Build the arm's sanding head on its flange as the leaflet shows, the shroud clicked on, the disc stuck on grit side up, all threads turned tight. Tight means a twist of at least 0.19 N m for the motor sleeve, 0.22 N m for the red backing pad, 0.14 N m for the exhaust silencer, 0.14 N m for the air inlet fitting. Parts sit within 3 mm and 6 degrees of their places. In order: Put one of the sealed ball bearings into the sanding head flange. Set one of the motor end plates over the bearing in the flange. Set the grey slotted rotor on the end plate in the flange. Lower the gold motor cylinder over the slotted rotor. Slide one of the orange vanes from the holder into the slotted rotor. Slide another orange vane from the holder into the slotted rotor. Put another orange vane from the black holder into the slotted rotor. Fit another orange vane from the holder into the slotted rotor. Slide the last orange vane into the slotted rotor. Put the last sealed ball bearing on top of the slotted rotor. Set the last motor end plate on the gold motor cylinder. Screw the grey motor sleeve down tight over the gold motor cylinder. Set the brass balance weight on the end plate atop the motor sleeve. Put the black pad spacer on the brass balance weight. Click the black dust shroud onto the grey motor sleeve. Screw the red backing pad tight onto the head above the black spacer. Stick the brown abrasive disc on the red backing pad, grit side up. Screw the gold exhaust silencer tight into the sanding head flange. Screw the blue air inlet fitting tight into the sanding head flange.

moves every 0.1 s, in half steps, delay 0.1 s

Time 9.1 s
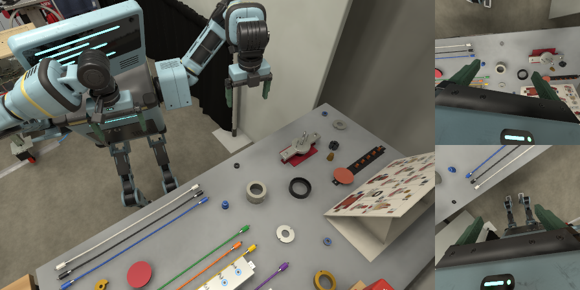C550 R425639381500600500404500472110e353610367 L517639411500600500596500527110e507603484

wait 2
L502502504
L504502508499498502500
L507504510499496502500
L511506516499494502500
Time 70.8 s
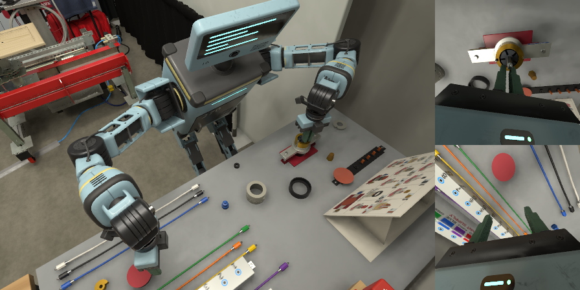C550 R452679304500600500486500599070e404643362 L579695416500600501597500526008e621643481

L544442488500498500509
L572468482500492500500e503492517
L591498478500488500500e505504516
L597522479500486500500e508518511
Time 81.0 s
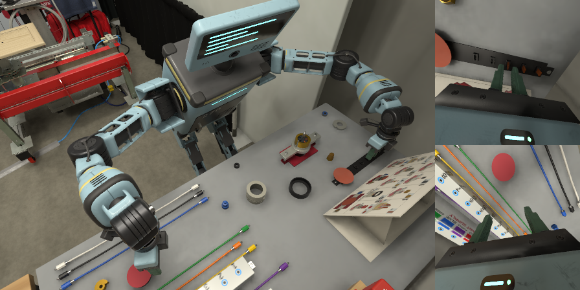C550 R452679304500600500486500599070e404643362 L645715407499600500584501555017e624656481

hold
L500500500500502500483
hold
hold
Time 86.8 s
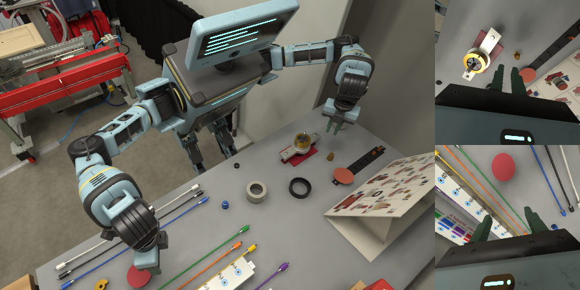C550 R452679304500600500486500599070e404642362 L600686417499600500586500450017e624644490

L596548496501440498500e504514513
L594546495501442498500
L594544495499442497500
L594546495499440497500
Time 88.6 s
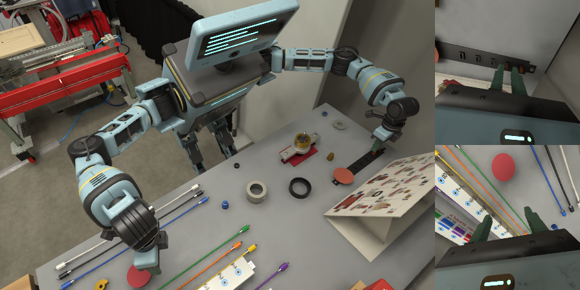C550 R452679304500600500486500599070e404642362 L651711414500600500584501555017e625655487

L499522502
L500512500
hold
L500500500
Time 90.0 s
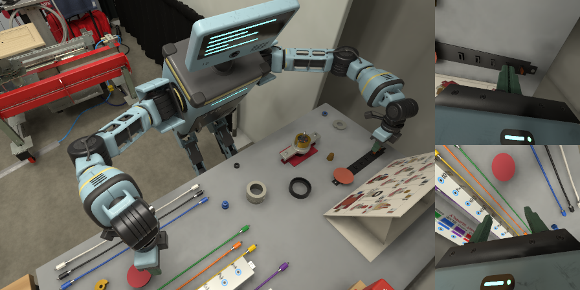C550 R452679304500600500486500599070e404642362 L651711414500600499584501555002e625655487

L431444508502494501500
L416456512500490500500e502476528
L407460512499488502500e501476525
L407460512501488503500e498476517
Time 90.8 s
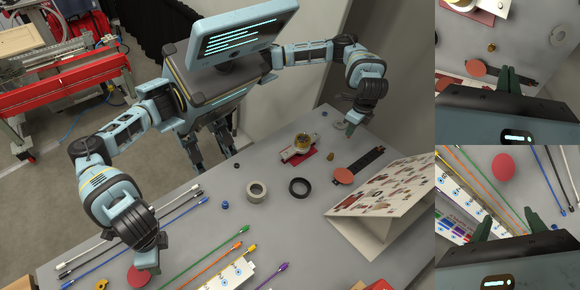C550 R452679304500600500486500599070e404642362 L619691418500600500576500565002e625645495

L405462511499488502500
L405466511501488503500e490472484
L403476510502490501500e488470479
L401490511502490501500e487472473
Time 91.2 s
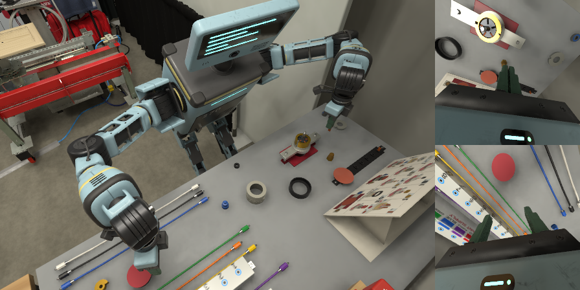C550 R452679304500600500486500599070e404642362 L599682421500600500571500571002e623639493

L405504511499488502500
L417516510499490502500
L450528506501494503500
L482536500
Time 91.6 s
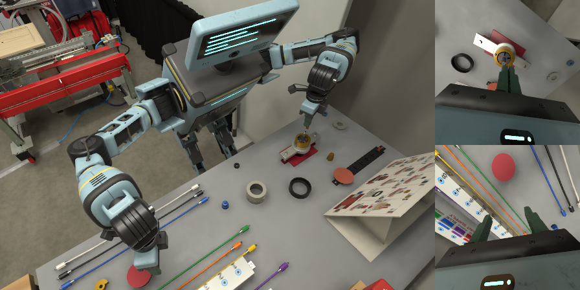C550 R452679304500600500486500599070e404642362 L576682424501600500564500577002e621635487

L498526499
L502510501
L502502501
hold
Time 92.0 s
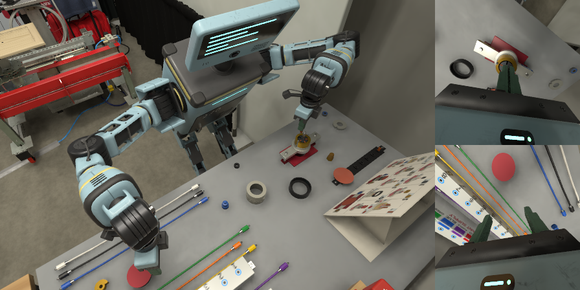C550 R452679304500600500486500599070e404642362 L574687424500600500563500578002e621637485

hold
hold
L500516500
L498532499
L500532500
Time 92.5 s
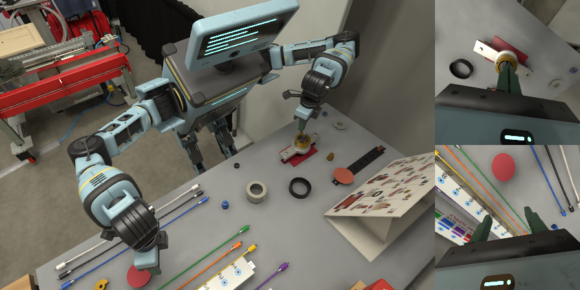C550 R452679304500600500486500599070e404642362 L574687424500600500563500578002e621638485

L500524500
L500518500
L500514500499502497500
hold
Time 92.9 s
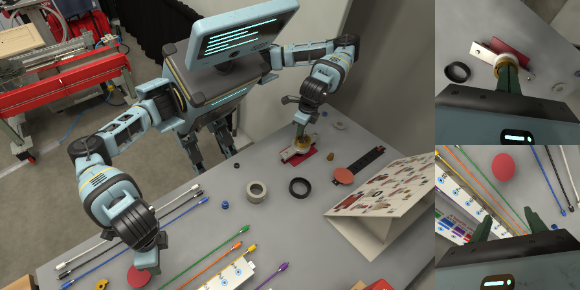C550 R452679304500600500486500599070e404642362 L573694424500600500563500578002e622640485

L500502500500500500500
L500500500
hold
L500500500
L500506500
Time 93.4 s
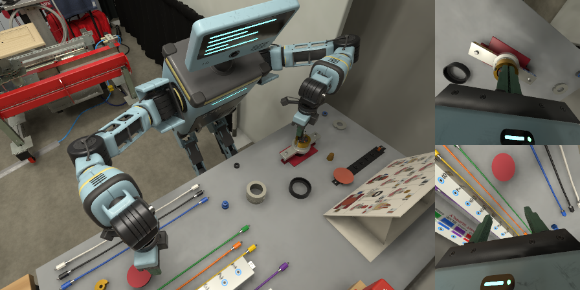C550 R452679304500600500486500599070e404642362 L573695424500600500563500577002e622641484

L500512500e498496499
L500514500
L500514500
hold
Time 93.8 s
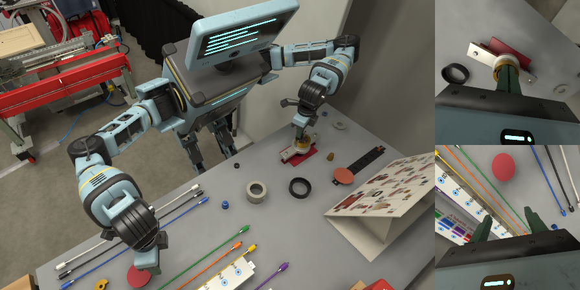C550 R452679304500600500486500599070e404642362 L573697424500600500563500577002e622640484

L500502500500500500510
L500500500500500500507
hold
hold
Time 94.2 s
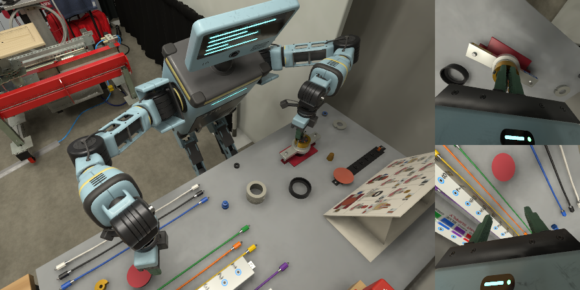C550 R452679304500600500486500599070e404642362 L573698424500600500563500577008e622641484

L500494500
L500468500
L503440499
L521432497
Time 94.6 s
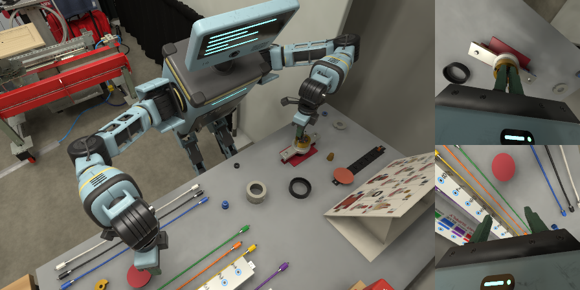C550 R452679304500600500486500599070e404642362 L574694424500600500563500577008e622640485

L546440498500502500509
L576466495500506500500
L594494495500510500500
L603508495500510500500e511516537
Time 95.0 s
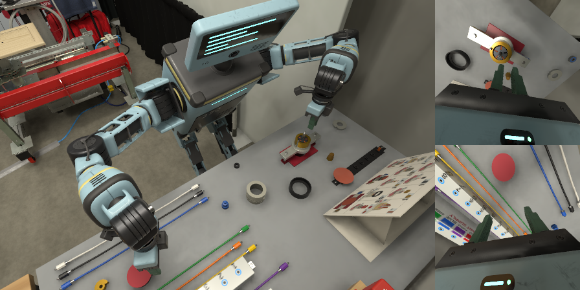C550 R452679304500600500486500599070e404642362 L586683423500600500566500575017e622638490

L603512495500510500500
L598522495501510498500
L597532495501510498500
L595540494500510500500
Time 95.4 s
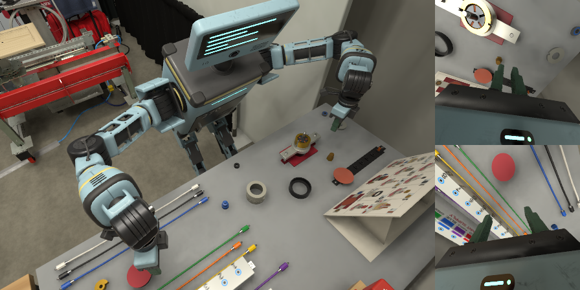C550 R452679304500600500486500599070e404642362 L608687422499600500572500570017e625642496

L594542495498510499500
L592542494499510497500
L594542495499510497500e502514496
L594542495501510498500
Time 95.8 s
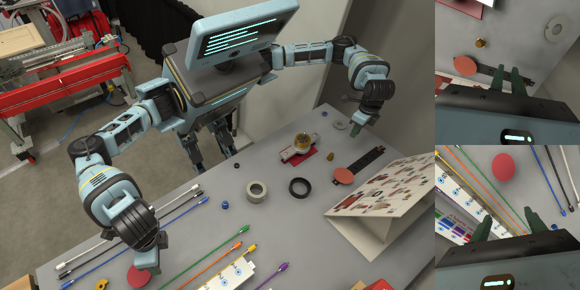C550 R452679304500600500486500599070e404642362 L626695421499600500576501565017e626648498

L592542494500510500500
L592542495498510499500
L586538494499510497500
L568530494499508497500
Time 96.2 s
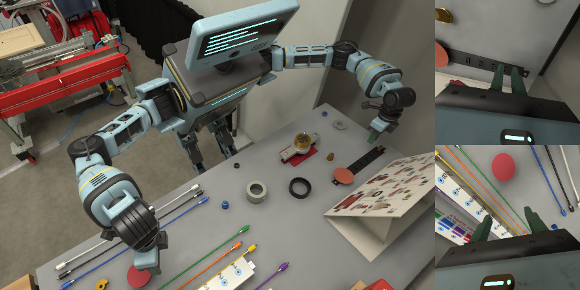C550 R452679304500600500486500599070e404642362 L650705419499600500582501558017e626652494

L546522494499506497500
L524510496
L510504498
L503502499500500500500
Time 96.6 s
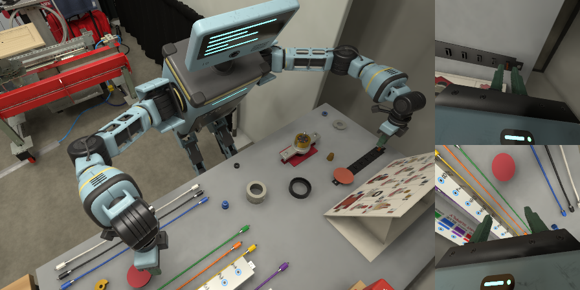C550 R452679304500600500486500599070e404642362 L659709419499600500584501555017e625655489

hold
hold
L498512499
L500524500
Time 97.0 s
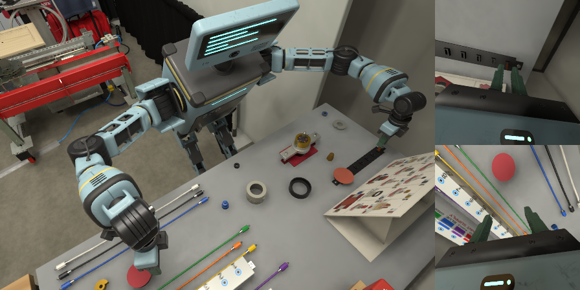C550 R452679304500600500486500599070e404642362 L659710418499600500584501555017e625655488

L500528500e500504500
L500522500
hold
L500504500
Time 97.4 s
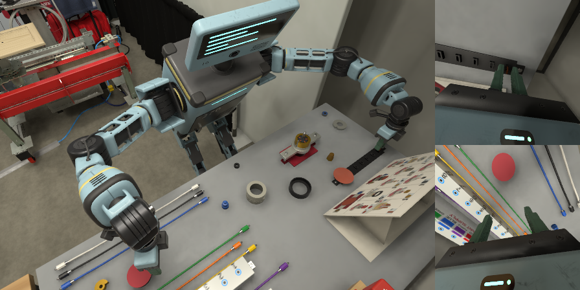C550 R452679304500600500486500599070e404642362 L658715418499600500584501555017e625656488

L500500500500500500483
hold
hold
hold
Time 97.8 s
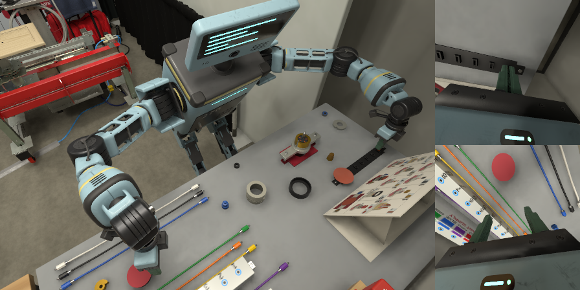C550 R452679304500600500486500599070e404642362 L658715419499600500584501555002e625656488

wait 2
L500480500
L494460499500502500500
L466450501500508500500
L435452505500516500500
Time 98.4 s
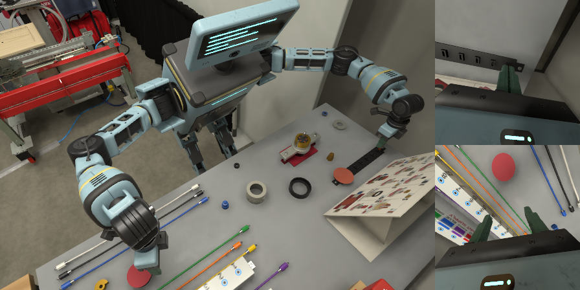C550 R452679304500600500486500599070e404642362 L658711418499600500584501554002e625655489

L419452506500524500500
L411456507501530503500e500478531
L408458506501532503500
L410458506502532501500
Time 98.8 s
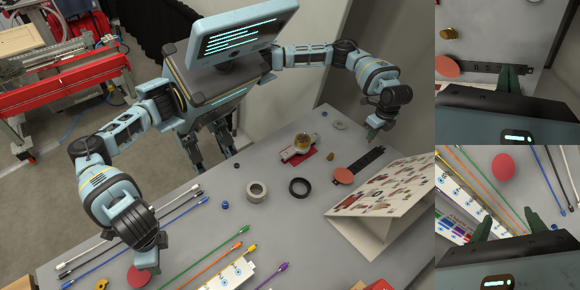C550 R452679304500600500486500599070e404642362 L644701420500600499591500542002e626650496

L410456506502532501500
L407456507499532502500
L407456507499534502500e496476500
L409456508502534501500
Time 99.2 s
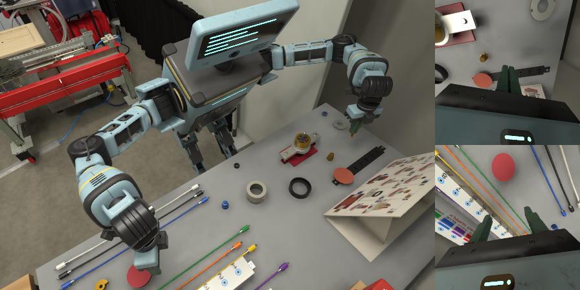C550 R452679304500600500486500599070e404642362 L624692421500600500598500519002e626647499

L408458506502532501500
L406464505501532503500
L403476507501534503500
L403490507500532500500e491480473
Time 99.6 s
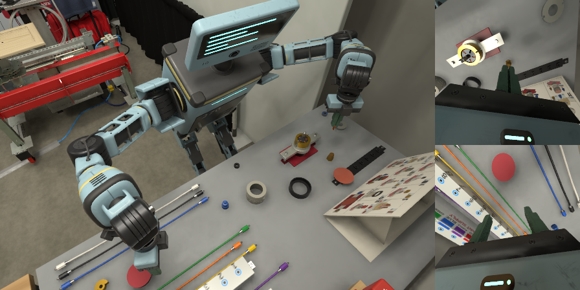C550 R452679304500600500486500599070e404642362 L601682423500600500600500491002e624642496

L405502506500532500500e490482470
L414514506502528501500
L449528504501518503500
L484534501499510502500
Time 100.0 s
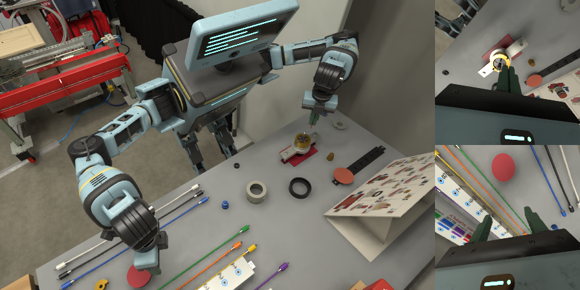C550 R452679304500600500486500599070e404642362 L581682425501600500595499467002e622639489

L499526502
L500510500
L500504500
hold
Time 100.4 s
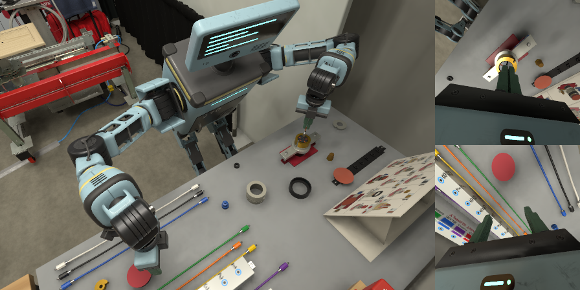C550 R452679304500600500486500599070e404642362 L579687426500600500593500463002e623641489

hold
hold
L500516500
L500532500
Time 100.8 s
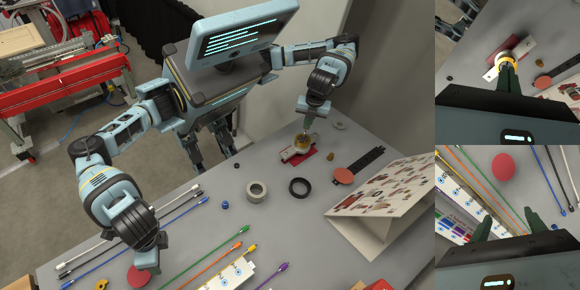C550 R452679304500600500486500599070e404642362 L579687426500600500593500463002e623641489

L503530499
L503524499500502500500
L500518500
L500512500500500500500
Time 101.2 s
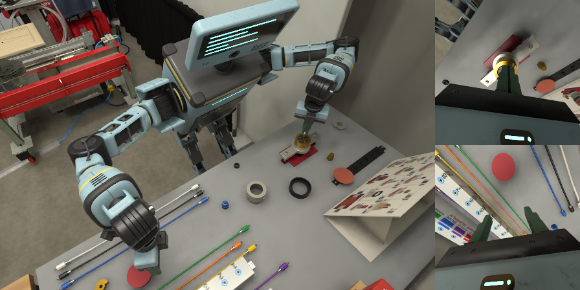C550 R452679304500600500486500599070e404642362 L579693426500600500593500463002e624644489

hold
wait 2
L497504501
L497502501
L497502501
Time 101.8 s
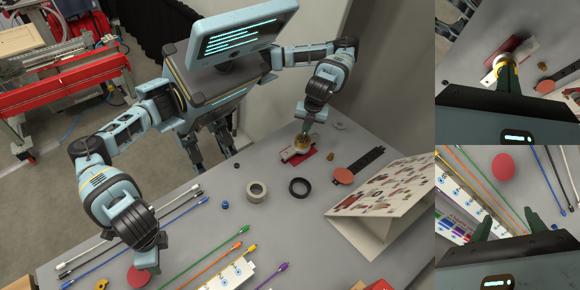C550 R452679304500600500486500599070e404642362 L579694426500600500593500463002e624645489

L497500501
hold
L501500498
L503500499
